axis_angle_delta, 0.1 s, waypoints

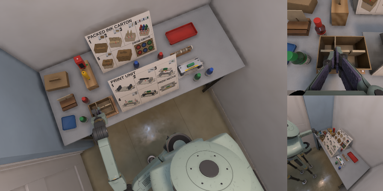R 613 328 84, 62 -2 -78, -2 -100 1, 2. Base. Camera 335 146 1295, 20 -10 -97, -43 -90 0

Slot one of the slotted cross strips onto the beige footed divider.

position: 0.0 0.0 -0.6; rotation: -0.19 0.86 0.47 0.1; gripper: 0.0
base: 0.0 0.0 0.0
